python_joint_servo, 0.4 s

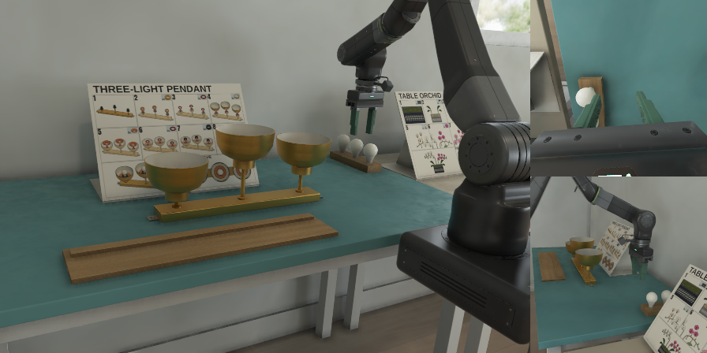R joints 7 45 69 0 66 -13, 627 -133 142, 0 1 -100, -10 100 1, 55. Torso joints 379. Base. Camera -500 825 416, 84 -47 -29, -47 -88 6
arm.servo_j([0.121, 0.788, 1.199, 0.006, 1.159, -0.219])
arm.gripper.move(0.055)
torso.move(0.379)
base.move(0.000, 0.000, 0.000)

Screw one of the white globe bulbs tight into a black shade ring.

arm.servo_j([0.220, 0.900, 1.039, 0.005, 1.204, -0.757])
